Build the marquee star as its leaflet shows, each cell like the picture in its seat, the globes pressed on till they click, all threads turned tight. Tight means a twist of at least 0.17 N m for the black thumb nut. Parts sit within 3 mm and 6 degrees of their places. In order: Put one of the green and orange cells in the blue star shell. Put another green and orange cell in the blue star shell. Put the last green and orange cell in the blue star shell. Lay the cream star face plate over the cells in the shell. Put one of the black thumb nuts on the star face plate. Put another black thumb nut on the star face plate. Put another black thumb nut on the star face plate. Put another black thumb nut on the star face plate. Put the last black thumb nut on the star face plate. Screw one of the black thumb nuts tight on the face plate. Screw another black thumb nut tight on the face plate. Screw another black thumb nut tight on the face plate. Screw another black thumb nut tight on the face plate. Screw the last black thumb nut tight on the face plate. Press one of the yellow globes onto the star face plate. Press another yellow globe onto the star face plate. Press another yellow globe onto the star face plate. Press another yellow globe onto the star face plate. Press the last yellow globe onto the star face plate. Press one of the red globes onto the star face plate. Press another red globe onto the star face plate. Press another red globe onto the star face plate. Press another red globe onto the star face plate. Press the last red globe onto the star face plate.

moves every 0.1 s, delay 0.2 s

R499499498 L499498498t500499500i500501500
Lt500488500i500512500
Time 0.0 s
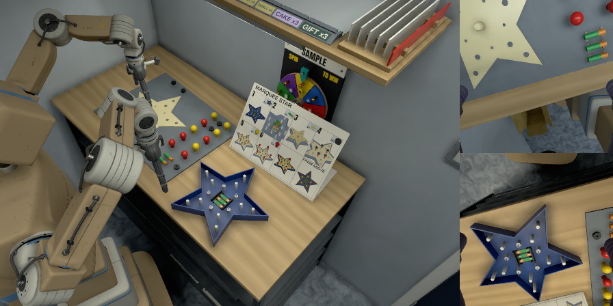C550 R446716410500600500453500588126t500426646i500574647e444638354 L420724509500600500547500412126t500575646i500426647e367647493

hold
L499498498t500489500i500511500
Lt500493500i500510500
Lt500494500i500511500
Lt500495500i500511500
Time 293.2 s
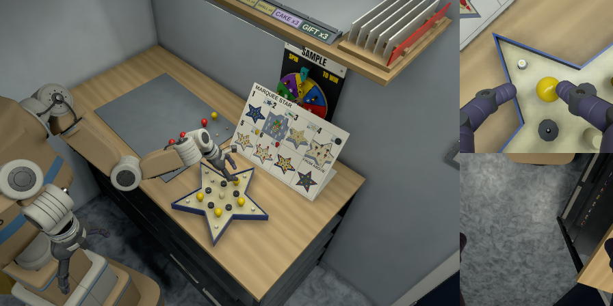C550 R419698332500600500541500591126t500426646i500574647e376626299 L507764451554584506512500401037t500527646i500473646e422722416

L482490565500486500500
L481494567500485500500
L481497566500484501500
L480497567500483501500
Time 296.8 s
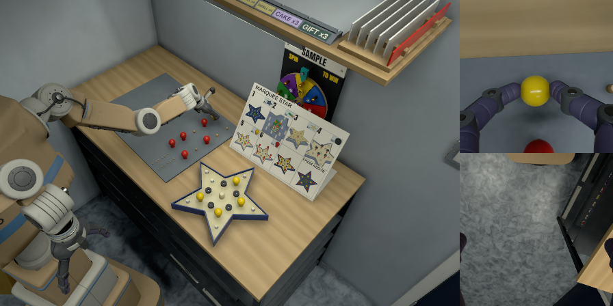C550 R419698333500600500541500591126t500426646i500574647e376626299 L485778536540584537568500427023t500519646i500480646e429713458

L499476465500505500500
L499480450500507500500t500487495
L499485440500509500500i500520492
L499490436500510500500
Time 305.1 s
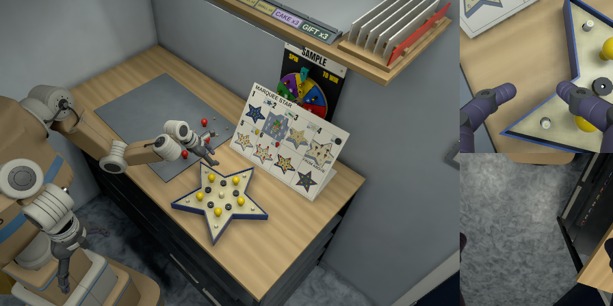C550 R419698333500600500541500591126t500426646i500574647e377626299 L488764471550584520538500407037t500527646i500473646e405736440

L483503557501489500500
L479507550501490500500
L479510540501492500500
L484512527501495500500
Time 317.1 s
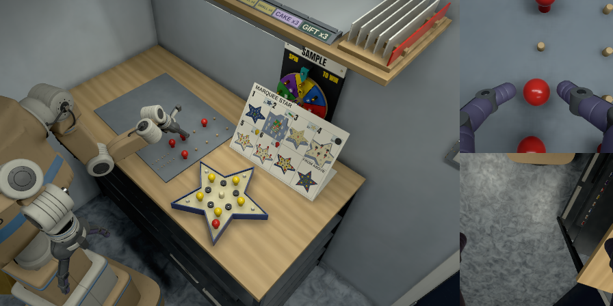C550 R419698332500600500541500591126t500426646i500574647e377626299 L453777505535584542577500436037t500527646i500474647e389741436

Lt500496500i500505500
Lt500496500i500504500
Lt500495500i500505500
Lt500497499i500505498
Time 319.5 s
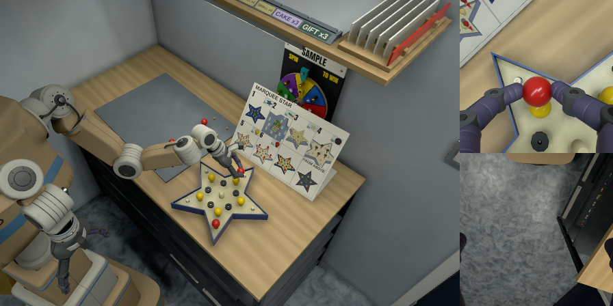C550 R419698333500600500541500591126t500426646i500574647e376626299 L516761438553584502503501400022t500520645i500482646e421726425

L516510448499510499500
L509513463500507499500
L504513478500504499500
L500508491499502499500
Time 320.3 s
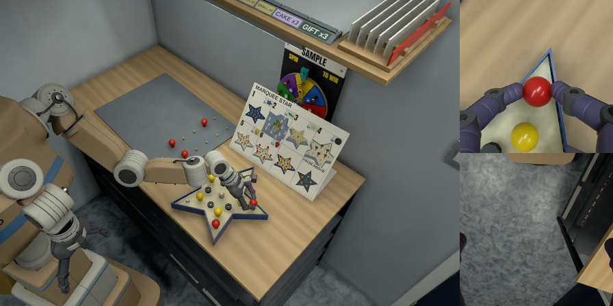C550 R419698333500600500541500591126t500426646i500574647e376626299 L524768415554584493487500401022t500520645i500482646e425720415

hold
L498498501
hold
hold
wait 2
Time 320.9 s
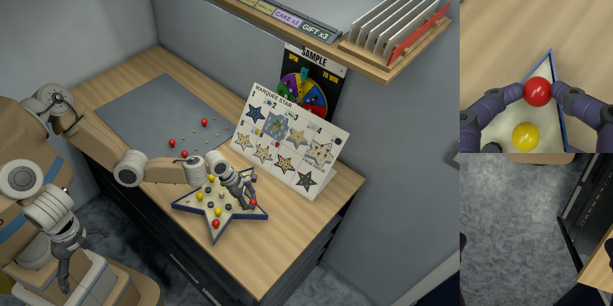C550 R419698333500600500541500591126t500426646i500574647e376626299 L524769415554584493487500401022t500520645i500482646e425720415

L499499499
L499501499
L498502499
L497503500
L498503500
L498502500
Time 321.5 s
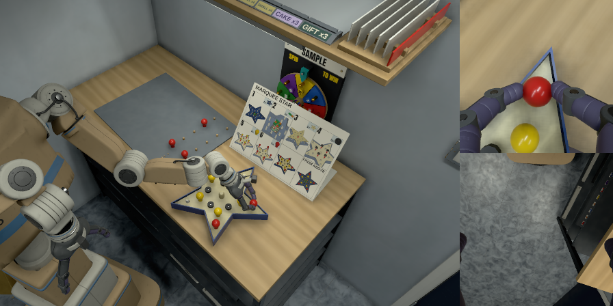C550 R419698333500600500541500591126t500426646i500574647e376626299 L524770415554584493487500401022t500520645i500482646e425720415

hold
hold
hold
L498501499t500476489i500533483
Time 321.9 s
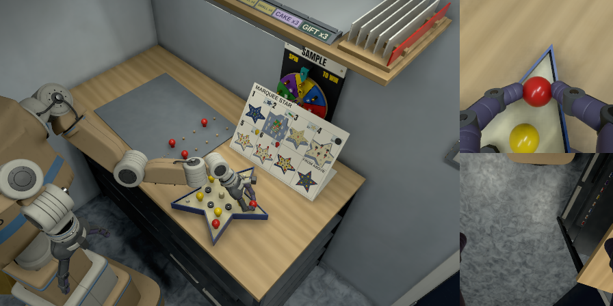C550 R419698333500600500541500591126t500426646i500574647e376626299 L524771415554584493487500401022t500521645i500482646e425720415

L498504499t500463479i500549465
L498507500t500458472i500554454
L499509500i500554454
L498510500
L497513500
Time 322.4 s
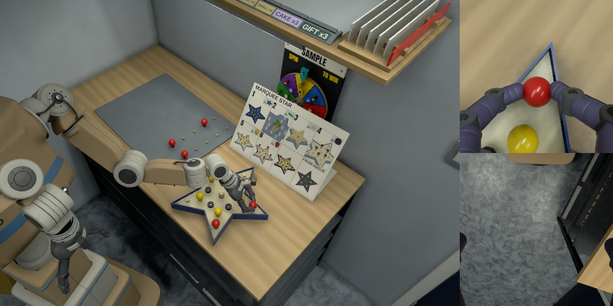C550 R419698332500600500541500591126t500426646i500574647e376626299 L524773415554584493487500401020t500519645i500482645e425720415

L498515501
L497515501
hold
hold
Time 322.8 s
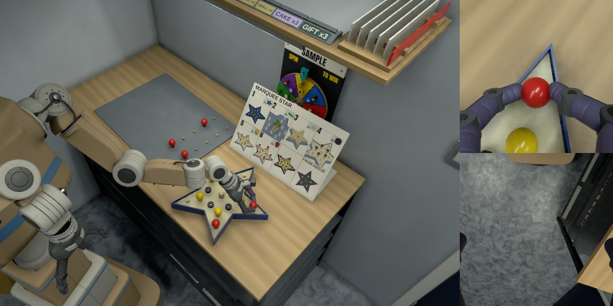C550 R418698332500600500541500591126t500426646i500574647e377626299 L524774415556583493487500401020t500518644i500482645e425719416

hold
L497508501
L497502501
L497497501
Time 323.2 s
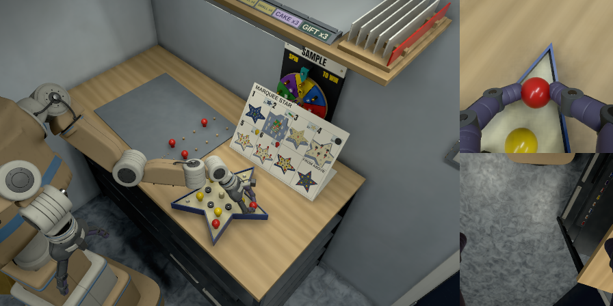C550 R419699332500600500541500591126t500426646i500574647e377626299 L524774415555583493487500401020t500518644i500482645e425719415

L497493501
L497493501
hold
hold
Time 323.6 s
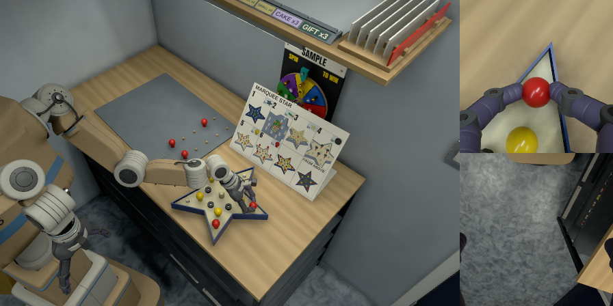C550 R419699333500600500541500591126t500426646i500574647e377626299 L524773415554584493487500401020t500518644i500482645e425720415

hold
hold
hold
L498498500t500473487i500539478
L498500500t500495498i500508498
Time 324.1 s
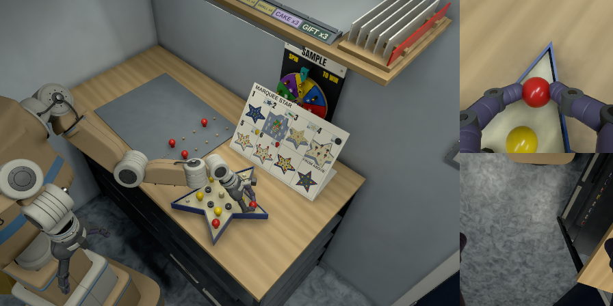C550 R419698333500600500541500591126t500426646i500574647e376626299 L524773415554584493487500401020t500518644i500482645e425720415

Lt500502500i500499500
Lt500503500i500497500
Li500497500
hold
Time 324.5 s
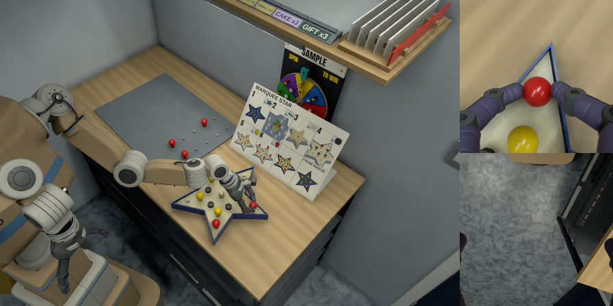C550 R419698333500600500541500591126t500426646i500574647e376626299 L524773415554584493487500401027t500522645i500479646e425720415

hold
L498498500t500503500i500496500
L497491501500499500500t500504500i500496500
L494484503500498500500t500504501i500496500
L484480512501496500500
L472481524501493500500
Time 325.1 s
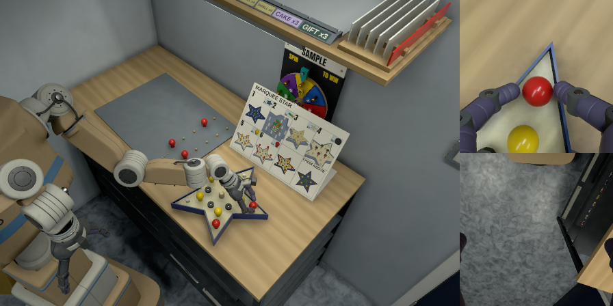C550 R419698333500600500541500591126t500426646i500574647e376626299 L524771416554584493488500401034t500525645i500475646e424720415

L461485535500488500500i500499500e475525519
L454489541500484500500
L450493544500481500500
L449495545500479500500
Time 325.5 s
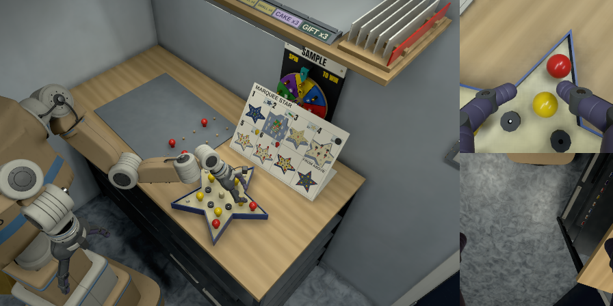C550 R419698333500600500541500591126t500426646i500574647e377626299 L510765429555584502503500400037t500527646i500474646e414730422

L450497545500477501500e482509571
L449499545500476501500e483496590
L449501545500477501500e480484592
L449501545500478501500e477477580
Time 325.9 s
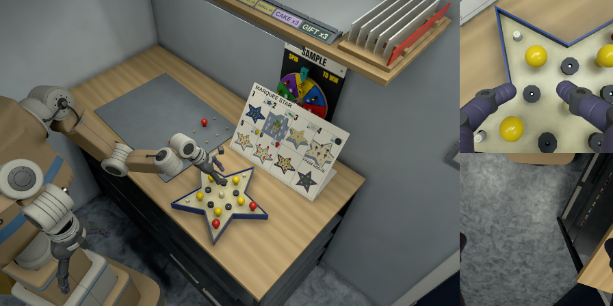C550 R419698333500600500541500591126t500426646i500574647e377626299 L490763448552583518534500406037t500527646i500473646e405734450

L449501545500478501500e472476562
L449503545500479501500e469479547
L454506541500483501500e465489528
L459510537500486501500e465497514
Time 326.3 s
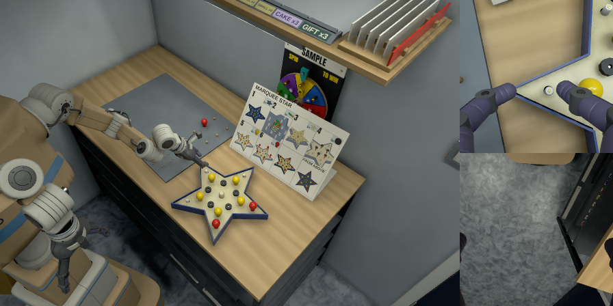C550 R419698333500600500541500591126t500426646i500574647e377626299 L469765467544584532560499420037t500527646i500473646e393725478

L470513527501490501500e471505501
L481513517501494500500
L491508508501497500500
hold
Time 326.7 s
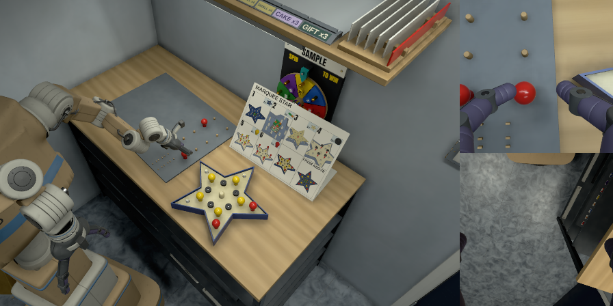C550 R419698333500600500541500591126t500426646i500574647e377626299 L457769478539584538570500429037t500527646i500473646e380726480

hold
hold
hold
hold
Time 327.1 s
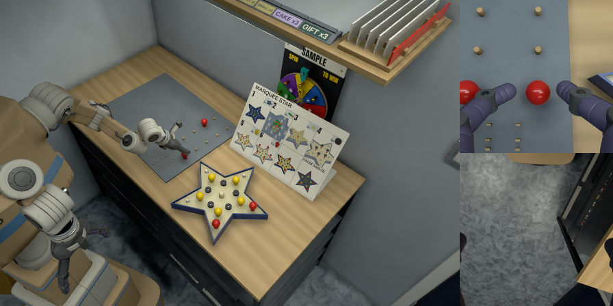C550 R419698333500600500541500591126t500426646i500574647e377626299 L456771480538584539571500430037t500527646i500473646e379727480

hold
L499498498
hold
hold
hold
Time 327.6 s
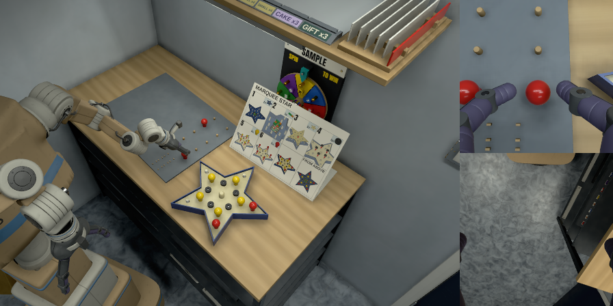C550 R419698333500600500541500591126t500426646i500574647e377626299 L456771479538584539571500430037t500527646i500473646e380726480

L499505499
L499513499500501500500
L499516499
L499514499t500496500i500504500
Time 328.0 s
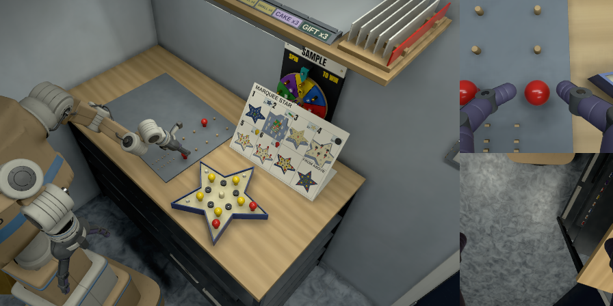C550 R419698333500600500541500591126t500426646i500574647e377626299 L457774479538584539571500430037t500527646i500473646e378730475

L498509499
Lt500495500i500504500
Lt500496500i500504500
Lt500496500i500504500
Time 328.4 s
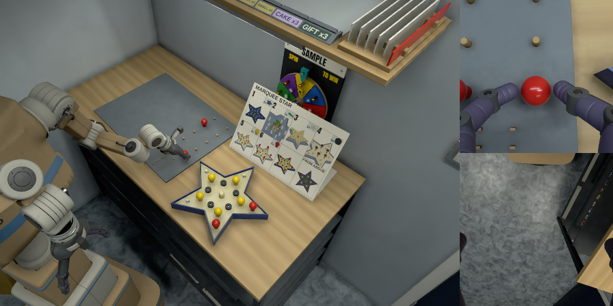C550 R419698332500600500541500591126t500426646i500574647e377626299 L456778479538584538571500429030t500523646i500477646e374736464

Lt500496500i500504500
Lt500499500i500501500
L499497499t500495498i500508497
L500490499t500490496i500515494
L504482498500502500500t500488495i500519493
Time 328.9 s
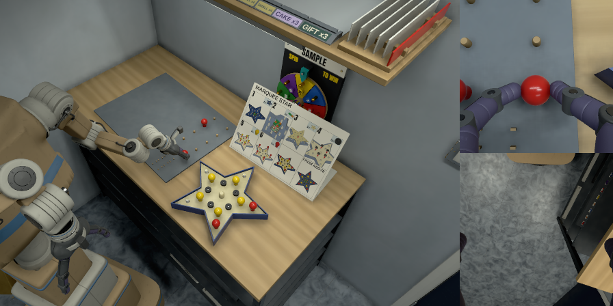C550 R419698333500600500541500591126t500426646i500574647e377626299 L457778479538584539571500429025t500520646i500479647e375736465

L516477492500505500500
L531476485500507500500t500488496
L546478478500511500500
L554483475500514500500
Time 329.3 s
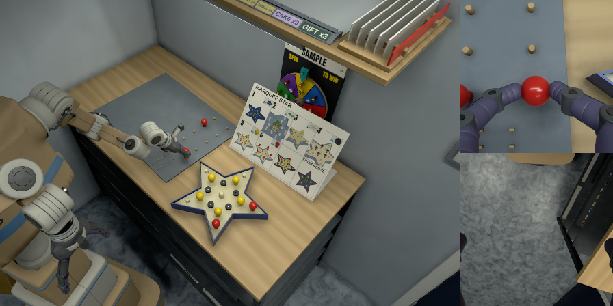C550 R419698333500600500541500591126t500426646i500574647e377626299 L461772477540584537568500426022t500519645i500480646e384730474

L558489473499516500500
L559494473499518499500
L558497473500518499500
L558499472500518499500
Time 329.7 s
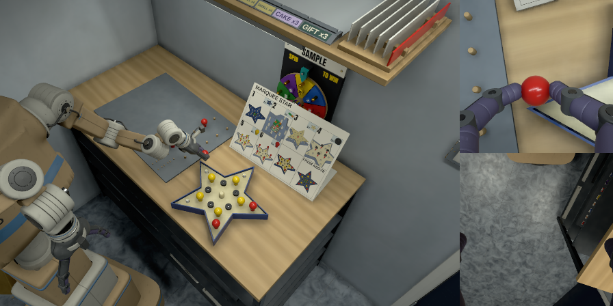C550 R419698332500600500541500591126t500426646i500574647e376626299 L484767467546584528552500415022t500519645i500480646e400736453

L555499473500515499500
L548500475500512499500
L534502482500508499500
L520503488
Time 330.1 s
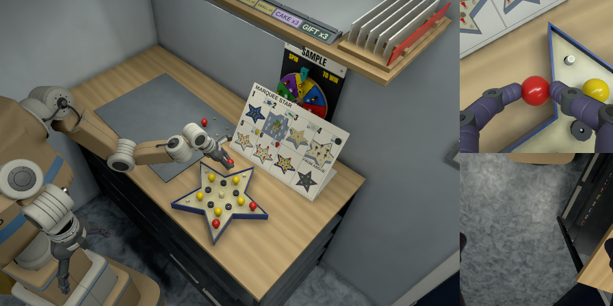C550 R419698332500600500541500591126t500426646i500574647e376626299 L508767456551584517532500405022t500519645i500480646e417730435

L508502493500502499500
hold
L499499499
hold
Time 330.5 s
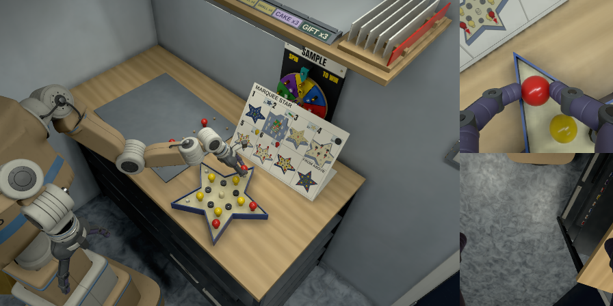C550 R419698333500600500541500591126t500426646i500574647e376626299 L517768452552584514526500403022t500519645i500480646e421727432

hold
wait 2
L497498500
L497498501
hold
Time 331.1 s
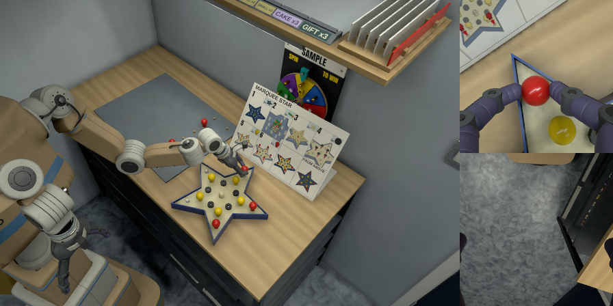C550 R419698333500600500541500591126t500426646i500574647e376626299 L517768452552584514526500403022t500519645i500480646e421727432

hold
hold
L499499499
L500500498
L500501498
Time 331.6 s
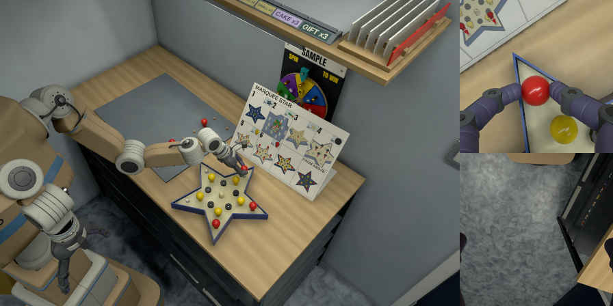C550 R419698333500600500541500591126t500426646i500574647e376626299 L517768452552584514526500403022t500519645i500480646e421727432

L499502499
L498503500
L498503499
L498501499
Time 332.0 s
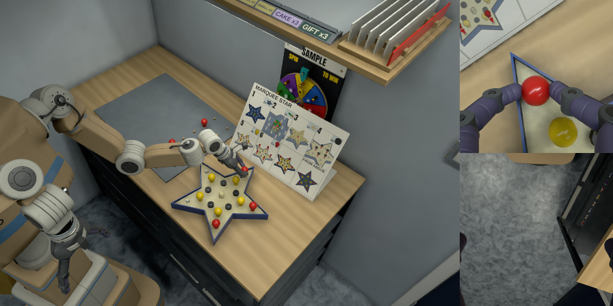C550 R419698333500600500541500591126t500426646i500574647e376626299 L517770452552584514526500403022t500519645i500480646e421727432

hold
hold
L499502500t500477489i500533484
L499505500t500464478i500549466
L498508499t500459472i500554456
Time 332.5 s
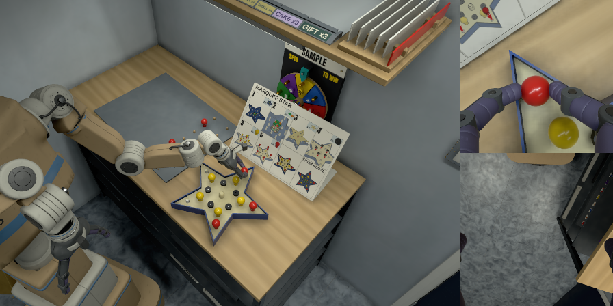C550 R419698333500600500541500591126t500426646i500574647e376626299 L517771452552584514526500403022t500519645i500481646e420727431

L498508499t500459472
L498511499i500554456
L498514500
L497515500
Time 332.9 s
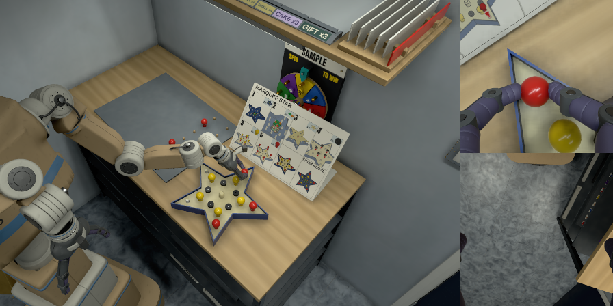C550 R419698332500600500541500591126t500426646i500574647e377626299 L517773452553583515526500403020t500517644i500481645e420727431

L497515500
L497515500499500502500
hold
hold
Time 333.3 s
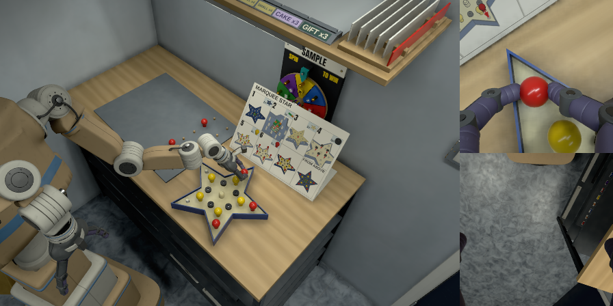C550 R418698332500600500541500591126t500426646i500574647e377626299 L517774452554583515526500403020t500516644i500480645e420727430

L497508501
L497502501
L498498501e500500504
L497494500
L497494500
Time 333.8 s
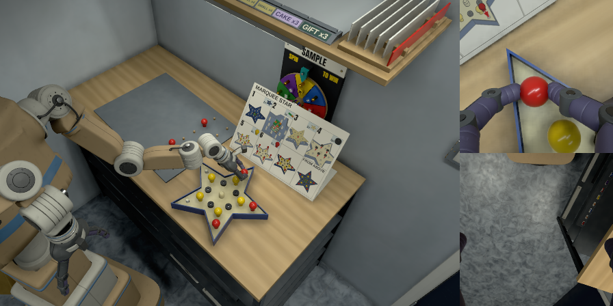C550 R419699332500600500541500591126t500426646i500574647e377626299 L517773452553584515526500403020t500517644i500480645e420727431

hold
L497494500
hold
hold
